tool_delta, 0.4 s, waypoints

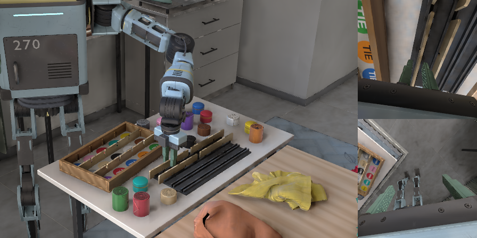R -603 654 1549, 0 100 0, -97 0 -25, 110. L 2 990 1589, 0 100 0, 75 0 -66, 22. Base. Camera 1025, 2 46 89, 100 -3 0

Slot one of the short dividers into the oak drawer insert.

R500500500 L500500501500500500478 B500500500
